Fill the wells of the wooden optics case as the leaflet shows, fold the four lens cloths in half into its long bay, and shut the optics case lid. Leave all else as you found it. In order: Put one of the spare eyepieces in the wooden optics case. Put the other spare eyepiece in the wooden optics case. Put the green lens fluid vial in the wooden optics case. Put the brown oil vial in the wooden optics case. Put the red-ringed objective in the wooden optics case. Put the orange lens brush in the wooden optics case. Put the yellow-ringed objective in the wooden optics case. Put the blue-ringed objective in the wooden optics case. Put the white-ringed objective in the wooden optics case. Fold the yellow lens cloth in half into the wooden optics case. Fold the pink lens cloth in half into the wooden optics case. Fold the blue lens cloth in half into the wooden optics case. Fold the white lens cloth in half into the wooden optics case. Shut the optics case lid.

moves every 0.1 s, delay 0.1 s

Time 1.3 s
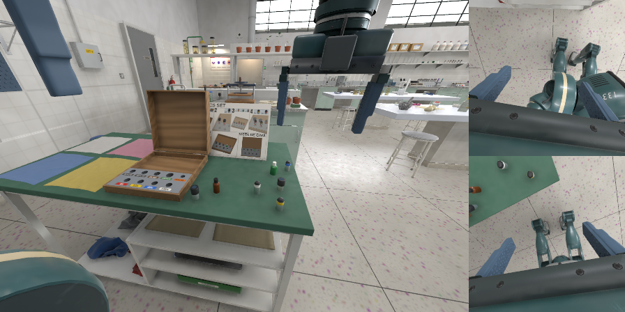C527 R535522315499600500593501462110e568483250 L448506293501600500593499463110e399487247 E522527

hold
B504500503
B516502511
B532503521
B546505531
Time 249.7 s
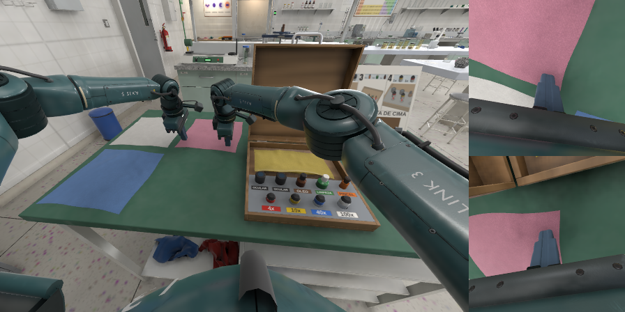C540 R493593373502598522491522403000e537533301 L449594382502597523491523403000e409526306 E506540

L500502500
hold
hold
hold
R500501500 L501501500
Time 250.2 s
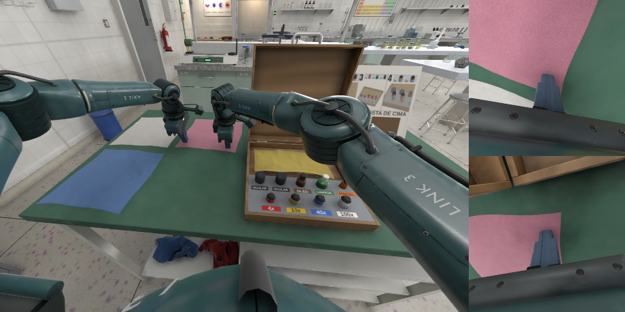C540 R493594373502597522491522403000e536533301 L449595382502597523491523403000e409527306 E506540

L501502500
R500502500 L500503501
hold
hold
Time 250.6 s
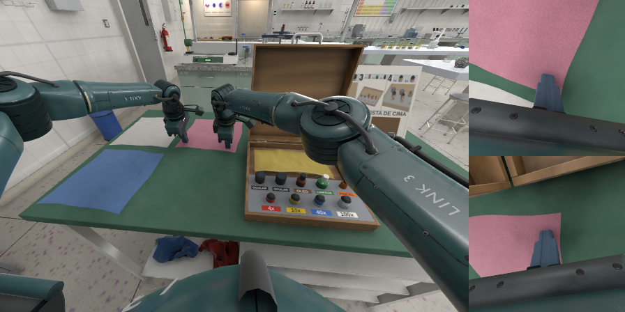C540 R493595373502597522491522403000e536534301 L449596382502597523491523403000e409527306 E506540

hold
L500500499
R500501497 L500501496
R499502493499500500500 L499502492499500500500
R499502489498500500500 L499502488497500500500
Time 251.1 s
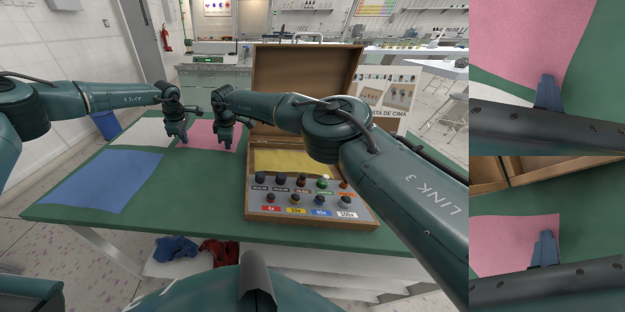C540 R493595372502598522491522403000e538533301 L449596381502597522491522403000e408527306 E506540

R498502485496500500500 L498502484496500500500
R499502483496500500500 L498502482496500500500
R499502482496500500500 L498503482497500500500
R498503482496500500500 L498503482497500500500
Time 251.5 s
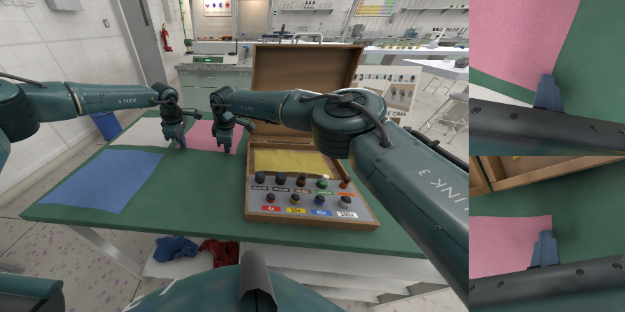C540 R493596366502598517491517402000e542530302 L448597374502598517491518402000e405526304 E506540

R498504482 L498503482496500500500
R498504481496500501500 L499502482496500501500
R498504481496500501500 L499503482497500501500
R498504481496500500500 L498503481497500500500
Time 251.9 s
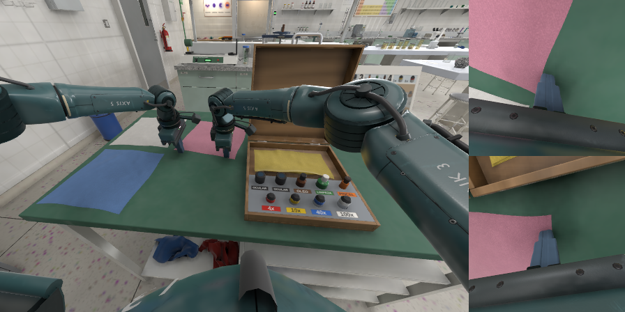C540 R492596359501599514491514401000e545527302 L448598367501599513491513401000e401526302 E506540

R498505480496500500500 L498504480496500500500
R498504480496500500500 L498504480
R497504480496500501500 L498505480496501501500
R497504480496500500500 L497505479
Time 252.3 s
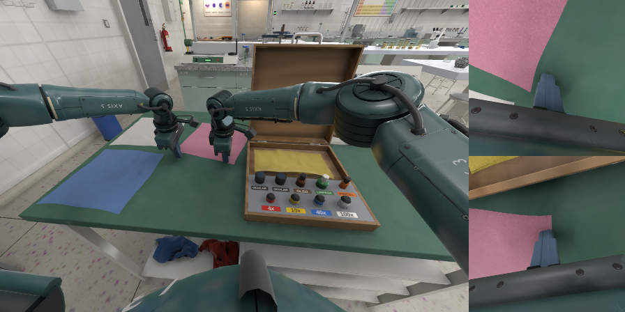C540 R491596352501599510491510401000e548525302 L447598359501599510491510401000e397525299 E506540

R498504480496500500500 L498505479496500501500
R498504480 L498505479496500500500
R498504480497500501500 L498504478495500500500
R498503481497500501500 L497504478
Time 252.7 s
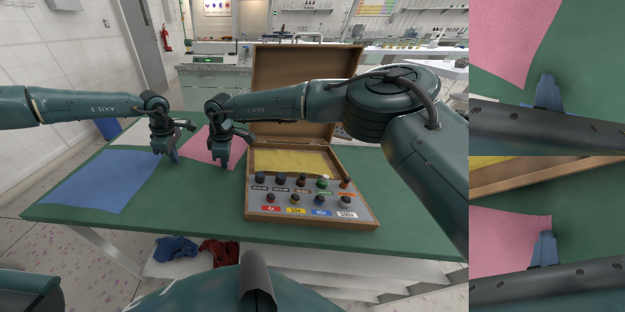C540 R491596344501600507491507401000e551523301 L446598352502600507491507401000e394525296 E506540

R497503481497500500500 L497504479497500501500
R497503480497500500500 L497504479496500501500
R497503480497500500500 L498504479
R498503481497500500500 L498504479497501501500
